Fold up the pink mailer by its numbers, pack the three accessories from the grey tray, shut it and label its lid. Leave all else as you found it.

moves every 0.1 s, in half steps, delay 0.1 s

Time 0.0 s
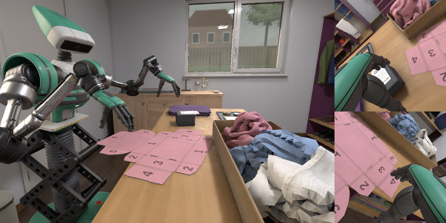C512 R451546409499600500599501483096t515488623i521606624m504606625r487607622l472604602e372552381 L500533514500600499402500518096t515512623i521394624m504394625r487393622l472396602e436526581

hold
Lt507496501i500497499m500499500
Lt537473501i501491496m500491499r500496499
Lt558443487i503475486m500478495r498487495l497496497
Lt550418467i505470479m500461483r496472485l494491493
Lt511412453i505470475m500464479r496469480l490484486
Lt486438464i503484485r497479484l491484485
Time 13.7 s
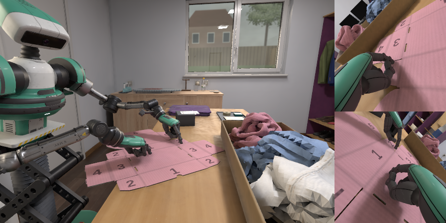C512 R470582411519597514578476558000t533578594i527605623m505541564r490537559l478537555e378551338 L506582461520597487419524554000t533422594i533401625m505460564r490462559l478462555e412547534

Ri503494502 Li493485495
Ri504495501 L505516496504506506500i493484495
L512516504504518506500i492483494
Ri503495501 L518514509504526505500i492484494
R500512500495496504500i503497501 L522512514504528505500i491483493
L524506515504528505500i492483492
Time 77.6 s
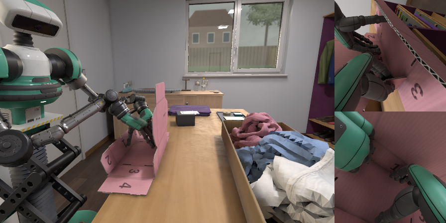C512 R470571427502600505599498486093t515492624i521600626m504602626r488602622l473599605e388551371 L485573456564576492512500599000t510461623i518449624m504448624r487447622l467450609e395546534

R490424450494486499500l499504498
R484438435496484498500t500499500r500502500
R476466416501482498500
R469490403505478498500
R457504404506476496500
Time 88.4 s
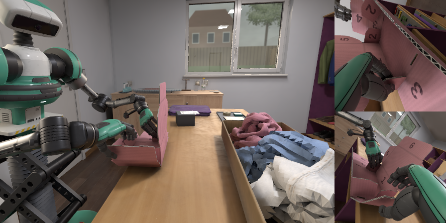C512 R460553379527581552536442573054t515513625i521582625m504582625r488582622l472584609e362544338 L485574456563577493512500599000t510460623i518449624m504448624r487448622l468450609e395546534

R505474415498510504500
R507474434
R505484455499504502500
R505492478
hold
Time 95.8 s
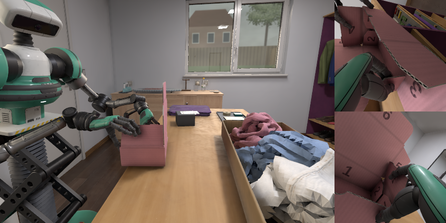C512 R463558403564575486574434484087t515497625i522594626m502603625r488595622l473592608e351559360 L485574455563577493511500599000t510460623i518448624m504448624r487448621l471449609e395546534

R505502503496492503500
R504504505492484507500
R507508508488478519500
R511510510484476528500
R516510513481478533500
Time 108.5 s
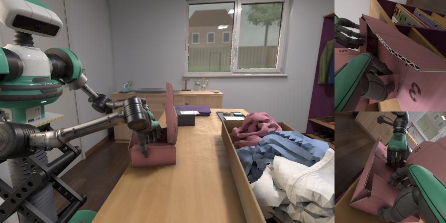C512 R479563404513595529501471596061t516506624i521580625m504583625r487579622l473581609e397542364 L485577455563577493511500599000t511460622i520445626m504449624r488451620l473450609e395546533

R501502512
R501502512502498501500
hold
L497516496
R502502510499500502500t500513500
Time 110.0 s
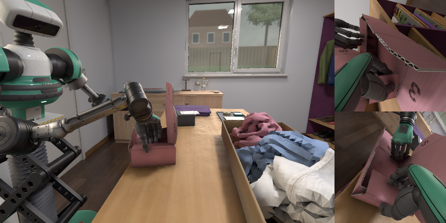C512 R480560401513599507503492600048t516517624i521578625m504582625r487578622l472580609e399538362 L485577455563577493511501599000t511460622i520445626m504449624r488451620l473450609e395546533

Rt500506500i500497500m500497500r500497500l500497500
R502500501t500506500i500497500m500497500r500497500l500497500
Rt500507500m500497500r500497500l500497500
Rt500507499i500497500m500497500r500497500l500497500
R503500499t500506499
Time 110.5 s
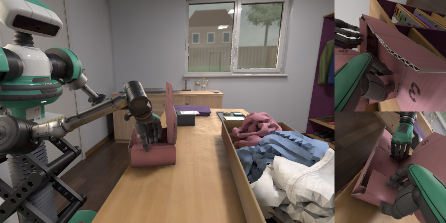C512 R480560400512599507503493600042t516519625i521575625m504577625r487573622l472575609e400538362 L485577455563577493511501599000t511460622i519445626m504449624r488451620l473450609e395546533

Rt500504499i500499500
R502502496t500502500
Ri500501500m500501500
Rt499501500
Rt499502500i500499500m500499500r500498500l500498500
Rm500499500
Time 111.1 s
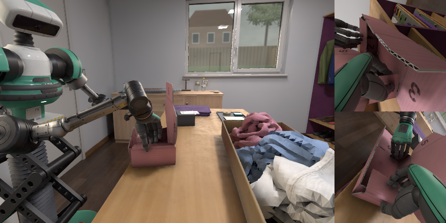C512 R480560400512599507503493600041t516520625i521574626m504577625r487571622l472573609e400538362 L485577455563577493511501599000t511460622i519445626m504449624r488451620l473450609e395546533

hold
Rt500501500
L497516496501502507500
L499518497500502513500
R501502503 L499518497499500515500
R501504507 L499518497500500518500
R502504510
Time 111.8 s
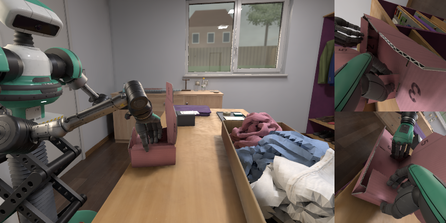C512 R480560400512599507503493600040t515520625i521574626m504576625r487569622l472572609e400538362 L485577455559581492510502599000t511460622i519445626m504449624r488451620l473450609e397546533

R501504512 L497518496t505475489i501521490
R500504513500498500500 L497518496502502505500
R500504513t501503499i500502500r500503500l500504500
R502504514r500506500l500506500
R502504514t502507499
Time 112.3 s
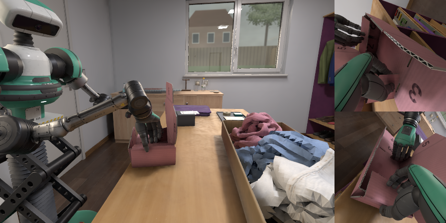C512 R480560402513599506502493600046t514514625i521573626m504576625r487570622l472572609e400538363 L485577455555583492510503599000t510460622i518445626m504449624r488451620l473450609e398545532

Rt502511499
R501504507t502514499
R502502501500500500500t503516499 L502502501500500500500
Rt503518499
R503500504t502517499
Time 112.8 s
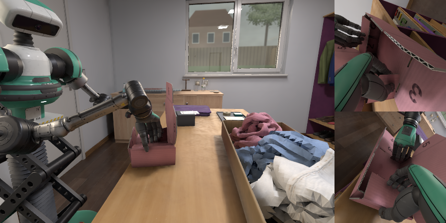C512 R480560403513599506502494600051t514509624i521575626m504576625r487575622l472577609e400539363 L485577455555583492510503599000t511460622i518445626m504449624r488451620l473450609e398545532

Rt501516499
hold
Rt500515498
R500502509t499514498 L496506494
R499502515504500500500t499514498 L494508490500504504500
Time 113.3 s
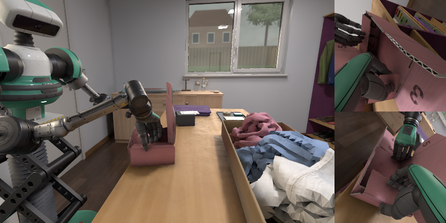C512 R480560403513599505503494600043t517517625i521575626m504576625r487575622l472577609e400538363 L486576456556583493509502600000t511460623i518445626m504449624r488451620l473450609e398545532

R498502517 L494508490499506506500
Rt499515498 L493508492
Rt499517497
Rt499518497
Rt499519497
Rt499520497 L494508495
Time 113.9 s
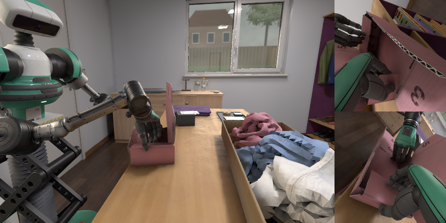C512 R479560404513599506503493600046t516515625i521575626m504576625r487575622l472577609e399539363 L486576456555583492510503599000t511460623i518445626m504449624r488451620l473450609e398545532

R502502505 L495508497
R502502501t499521496 L496506498
R503500499 L497506501
R502500501t499518496 L499504502500502504500
L501500498499502506500
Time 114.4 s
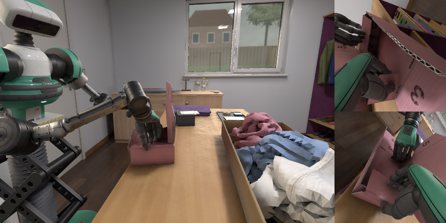C512 R479560403513599507503493600039t516521624i521575626m504576625r487575622l472577609e399539363 L486576457554584492510503599000t511460623i518445626m504449624r488451620l473450609e398545533

Rt498514497 L502498496498502508500
Rt498512498 L502496496498502508500
Rt498510498 L500496496499502506500
Rt499505499
Rt499503499
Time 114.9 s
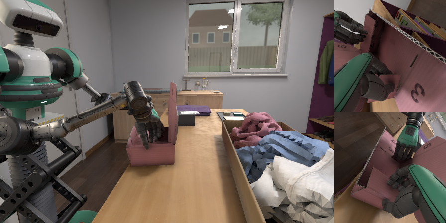C512 R479560403513599507503492600034t514527623i521577626m504576625r487575622l472577609e399539363 L487576457550586491510504599000t511459623i518445626m504448624r488451620l473450609e400544532

Rt500502500i501498499 Lt503476489
Rt500500501
R501500503499500502500t500495501i501502500m500504500r500504500l500504500
R501502503497500501500t500492501i500504500m500505500r500505500l500505500
R500504504494500499500t500491500i500505500
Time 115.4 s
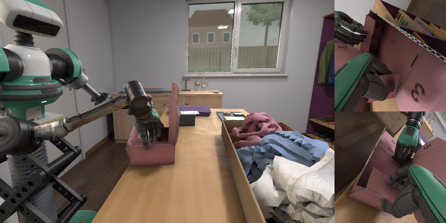C512 R479560403512599507503493600037t514524624i522576625m504576625r487576622l472578609e399539363 L487575457550586491510504599000t511459623i518445626m504448624r488451620l473450609e400544532

R499504506489502499500t500492500i500504500
R500504509487502500500i500503500
R499506511487500500500t501497500
R499506511488500501500t501499500
R500506509488502501500i499501500
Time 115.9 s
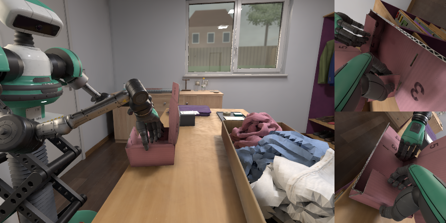C512 R479561405512599498503502600053t514513624i521581625m504580625r487580622l472582609e400538364 L486575457550586491511504599000t511459622i518446626m504448625r488450620l473450609e400544532

R500508509484502501500i499500501
R500508509479500501500
R500510509473498500500t501503500r500499500l500499500
R501516507467498499500t501508500i500498500m500499500r500495500l500495500
R503522504471496499500t501513500i500497500m500497500
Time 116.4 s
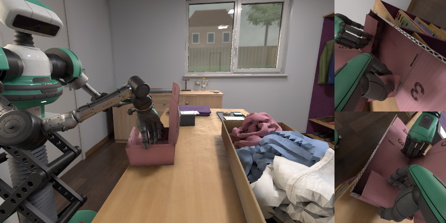C512 R479562407512597478503521598056t515509624i520580625m504580625r487580622l472582609e403536366 L486575457550586491511504599000t511459622i518446626m504448625r488450620l473450609e400544532

R503530495483496498500t501516499i501496500
R505536487495496497500t501520498i500496500m500497499
R506546479506494496500t501523497i500494500m500498499
R507554474516492495500i500495500 Li501519491m501507497
R508560471521492495500t500521498 L501504494501500503500
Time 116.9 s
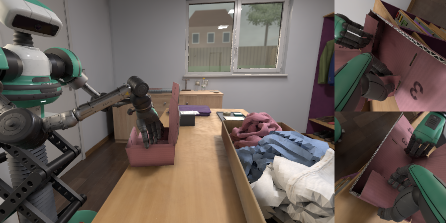C512 R479562407517596476500524597055t516508624i521579624m504577624r487575622l472577609e403535366 L486575457550586491510504599000t510460623i518446625m504448625r488450620l473450609e400544532

R510564471518494496500t500516499i500496501m500501501
R510564471513498497500t500511500i500496502 Li498521490m500506497
R508506497499500502500t500507500i500497502m500501501 L508506497500500500500
R508504502492502503500
L505504498
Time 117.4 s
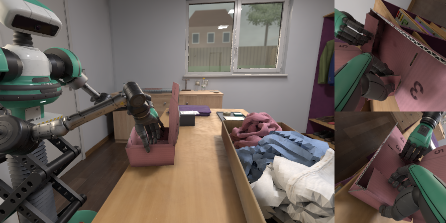C512 R480563406521598496495505600052t515513625i520582625m504578625r487575622l472577609e399539363 L487575457551586492509504599000t511460623i521447625m504449625r488450620l473450609e400544532

L498504499501502503500
hold
R503506499496500500500t500505499
Rt500504499i500497500m500501500
Ri500498500 Lt503481492i499514493
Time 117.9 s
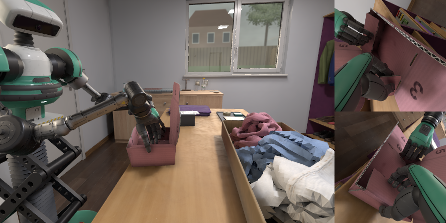C512 R481564406522597495495506600052t515513625i521581625m504578625r487575622l472577609e400539363 L487575457550586492509504599000t511460623i521447625m504449625r488450620l473450609e401544532

Rt500504500 Lt502497500i500491501m500492501r500496501l499499500
Lt500530504i500456499m499462502r498474504l497490503
Lt504564493i502431487m499435493r495445499l491461500
Lt504570484i499439483m501435484r500435489l494439486
Lt505548481m501460484r502448482l500441475
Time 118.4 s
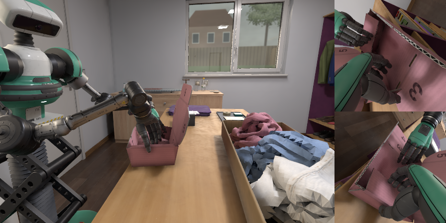C512 R481564406522597495495506600053t515513624i521582625m504579625r487575622l472577609e400539363 L487576457550586492510504599091t512502625i522393621m503400625r485411624l466426612e401544532

Lt506521487m501484490l504465479
Lt500508493i500494495m500493494r501490493l504485486
Lt500503497r500495496l502494493
Rt500503500
Rt500502500 L498494499t503494505i500507506m500507506r500505505l502503503
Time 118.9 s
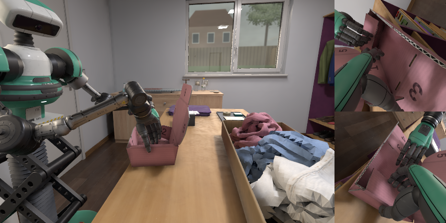C512 R481564406522597495495506600053t515513624i521582625m504579625r487575622l472577609e400539363 L487576457550586492510504599096t516536608i521371608m504371609r488372606l469378587e401544532

Ri500499500m500501500 L496484500t500494504i500507506m500507506r500506505l502504505
Rt500501500 L491468500501496503500t498495504m500505505
L487450500501492507500
L482434500503484517500
Rt500503499 L479422502503470529500
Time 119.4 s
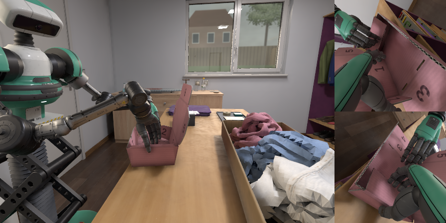C512 R481564406522597495495507600054t515512625i521582625m504580625r487575622l472577609e400539363 L484567457547588494505504600096t516530613i521377613m504376614r488376610l471380590e401543533

Ri500498500m500499500 L479426505501456534500t500499500
Rt500505499i500497500 L484444505496446534500
Rt500504500 L487464507493438530500
L489478508491434522500
R501506498t500503500i500498500 L491488509489432517500
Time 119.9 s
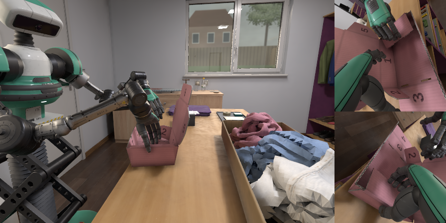C512 R481564406522597495495507600053t516513624i521582625m504579625r487575622l472577609e400539363 L479552459521597506465502593096t515529613i521377613m504376614r488376610l471380590e407539531

Rt500502500 L493492510489430517500
L495496506490430515500e497518476
L496502500492430512500e497522467
Rt500501500 L497510492494428508500
L500516487495428504500
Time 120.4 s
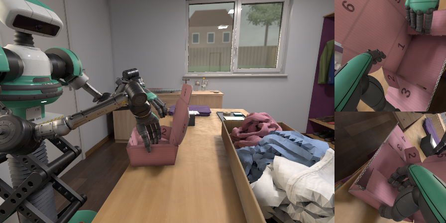C512 R481564406522597495495507600053t516512624i521582625m504579625r487575622l472577609e400538363 L476551461502600504411500546096t515529613i521377613m504376614r488376610l471380590e405543527

L501520485497430505500
L501520485497430505500
L500516487498440504500
Ri500499501 L501512489499456502500
L501508494500472500500
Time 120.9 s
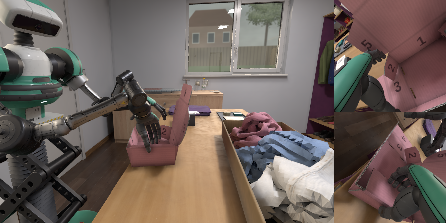C512 R481564406522597495495507600053t515512624i521581625m504579625r487575622l472577609e400538363 L476555457497600499401497486096t515529613i521377613m504376614r488376610l471380590e407548513

hold
hold
hold
hold
L504508502499496502500
L507516504499494502500
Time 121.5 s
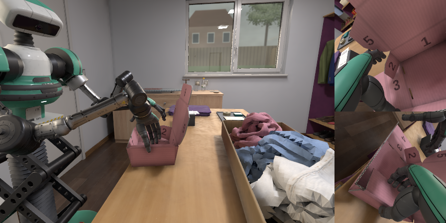C512 R481564406522597495495507600053t515512624i521581625m504579625r487575622l472577609e400538363 L476556456497600499403497478096t515529613i521377613m504376614r488376610l471380590e407548510

L508526506500492500500
L508530506500490500500
L505528503501492498500
L502524501502496496500
L496520500502498496500
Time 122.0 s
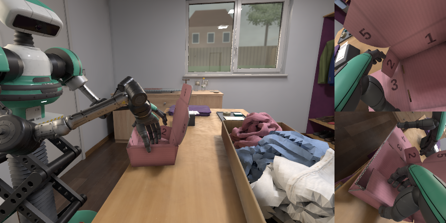C512 R481564406522597495495507600053t515512624i521581625m504579625r487575622l472577609e400538363 L477563458497600499404497471096t515529613i521377613m504376614r488376610l471380590e405550510

L494516499501500494500
L489516499501500494500
Rt500502500 L487520500503500495500m501502501
L487522500504500493500i499502501
L488522501504500493500t500497502i498504502m501503501
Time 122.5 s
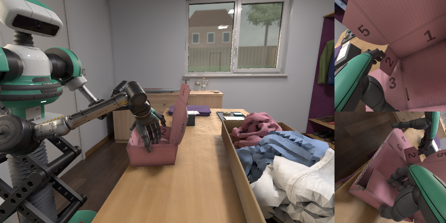C512 R481564406522597495495507600053t515512624i520581625m504579625r487575622l472577609e400538363 L475565457504600501405504470096t515532611i522374612m504374614r488376610l471380590e402551512

L491520500503500495500i498505502m501504501
L495518502t500496502
L497516501502498501500t500496502i498506503m501504501
Li499504502m500502500r500504504l501504504
L501512503t501494504i499504503m500502501r500505504
